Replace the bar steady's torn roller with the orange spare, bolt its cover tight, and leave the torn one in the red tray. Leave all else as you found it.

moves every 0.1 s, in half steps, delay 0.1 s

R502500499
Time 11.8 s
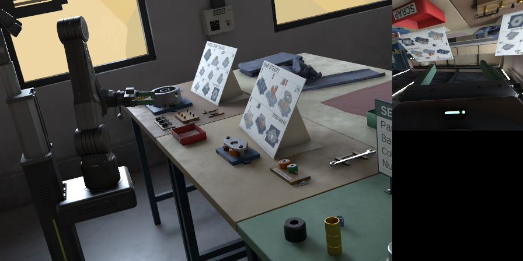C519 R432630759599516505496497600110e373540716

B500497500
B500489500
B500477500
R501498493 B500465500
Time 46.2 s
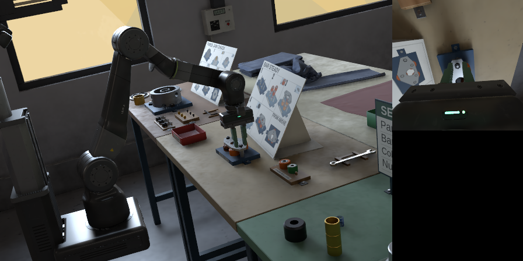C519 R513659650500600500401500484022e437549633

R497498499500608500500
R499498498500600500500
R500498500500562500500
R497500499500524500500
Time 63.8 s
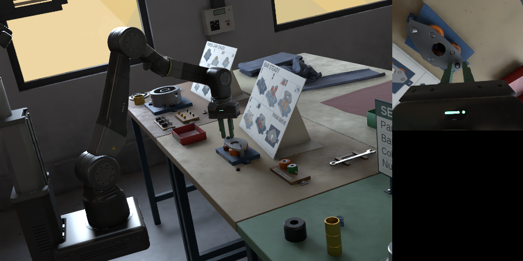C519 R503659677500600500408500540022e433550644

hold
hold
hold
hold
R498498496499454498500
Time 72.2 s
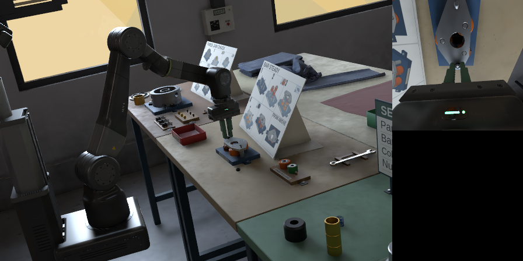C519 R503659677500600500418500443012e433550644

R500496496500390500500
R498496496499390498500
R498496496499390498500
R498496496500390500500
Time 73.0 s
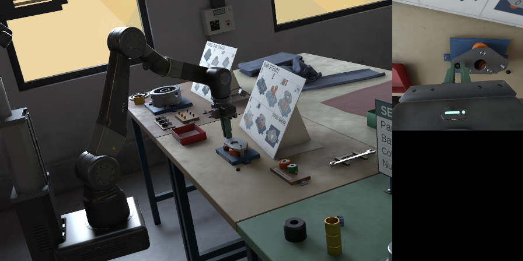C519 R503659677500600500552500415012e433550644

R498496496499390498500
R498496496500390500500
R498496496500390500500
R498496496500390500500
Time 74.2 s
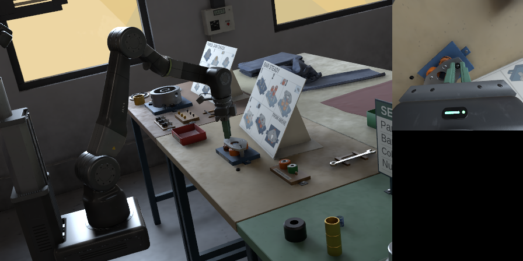C519 R503659677500600501517500599012e433550644

R498496496500476500500
hold
hold
hold
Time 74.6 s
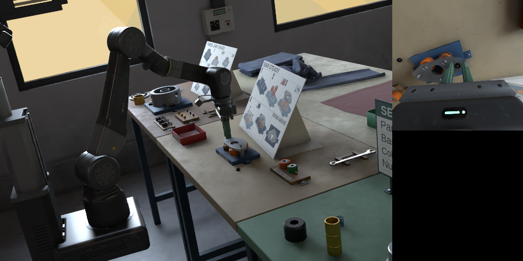C519 R503659677500600500488500599022e432550644

R499500498500506500500
R499500498500544500500
R499500498500584500500
R499498498500604500500
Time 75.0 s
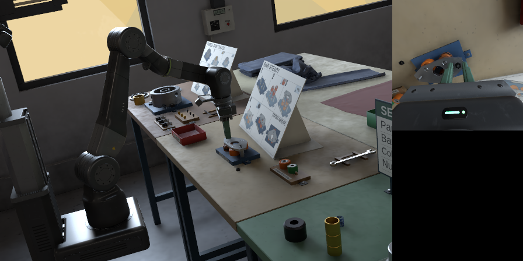C519 R503659677500600500510500599022e433550644

R499498498500608500500
R497498499500608500500
R497498499500608500500
R497498499500608500500
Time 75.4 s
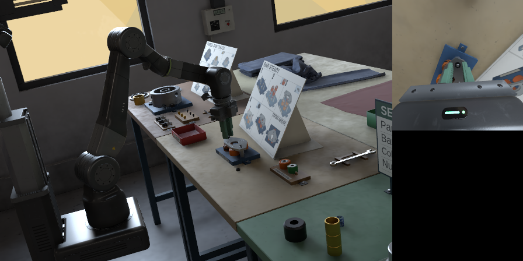C519 R503659677500600500578500562022e432550644

R499498498500608500500
R499498498500608500500
R499498498500608500500
R496500497500608500500
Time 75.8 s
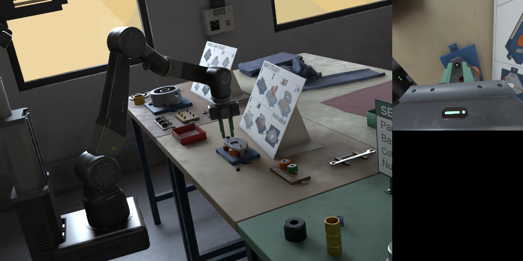C519 R504659677500600500600500496022e432550644

R496500497500608500500
R499498498500608500500
R499498498500610500500
R499498498500610500500
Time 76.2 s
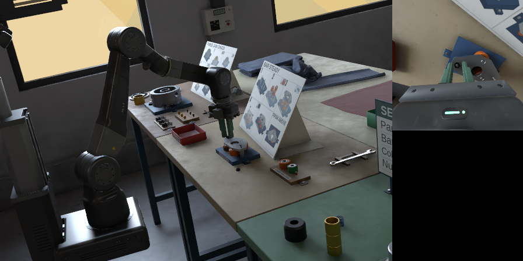C519 R503659677500600500567500425022e433550644

R497498499500608500500
R497498499502608499500
R497498499502608499500
R499498498500608500500
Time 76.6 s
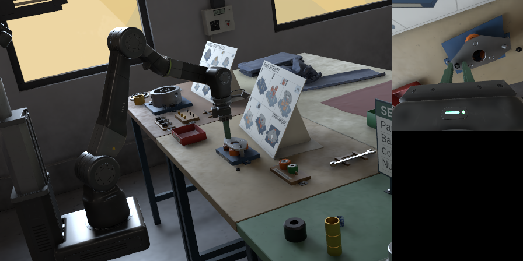C519 R503659677500600500492500400022e432550644

R499498498500608500500
R499498498500608500500
R497498499500608500500
R497500499500608500500
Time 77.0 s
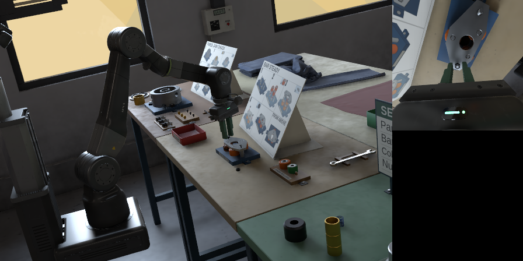C519 R504659677500600500417500445022e433550644

R499500498500608500500
R498498496500608500500
R499498498499600498500
R497498499499564498500
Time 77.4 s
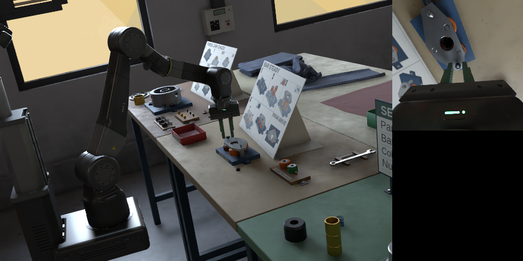C519 R503659677499600500402499521022e433550644

R497498499
hold
R499498498502500499478
hold
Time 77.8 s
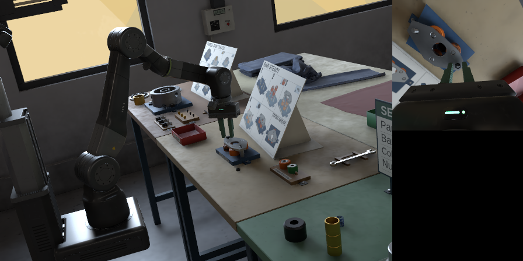C519 R503659677500600499408500539022e433550644

hold
hold
hold
hold
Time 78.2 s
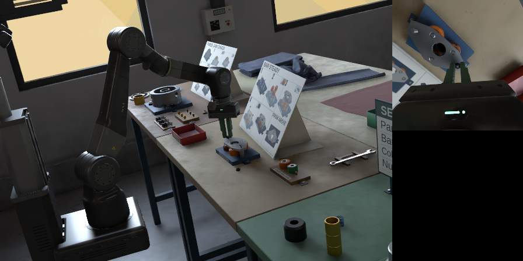C519 R503659677500600500408500540012e432550644

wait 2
R499498498500454500500
R499498498500410500500
R499498498500394500500
R499498498500392500500
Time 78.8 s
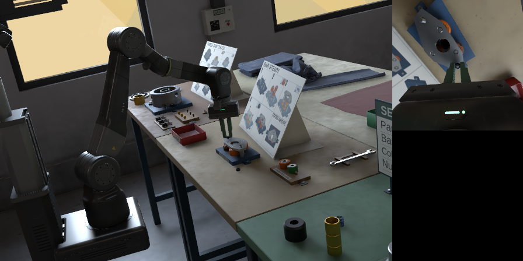C519 R503659677500600500400500508012e433550644

R499498498500392500500
R498498496500392500500
R498498496500392500500
R498498496500392500500
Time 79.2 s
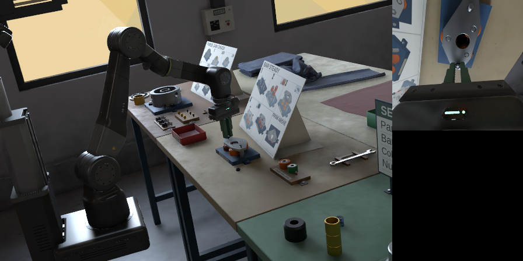C519 R503659677500600500425500434012e433550644

R498498496500392500500
R498498496500392500500
R498498496500392500500
R498498496499392498500
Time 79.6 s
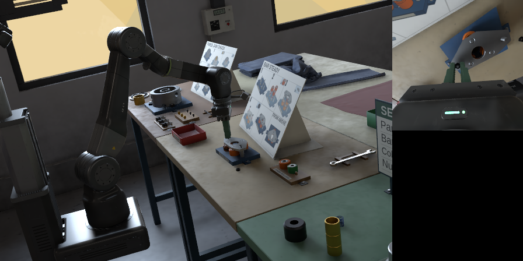C519 R504659677500600500496500400012e432550644

R498498496499392498500
R497498495498392501500
R497498495498392501500
R497498495500392500500
